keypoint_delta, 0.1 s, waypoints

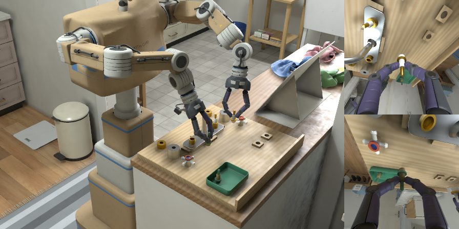R 132 832 1203, 42 86 -27, 54 0 84, 8, tips 0 -12 146, 0 13 146. L 237 799 1307, -9 95 -29, 96 0 -28, 8, tips 0 13 145, 0 -11 146. Base. Camera 960, 0 52 85, 100 0 0

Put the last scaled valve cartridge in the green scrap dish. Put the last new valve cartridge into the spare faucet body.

R513500486500500500493500485t500512495i500481492 L484496494478499501495499502t500489495i500518491 B500500500
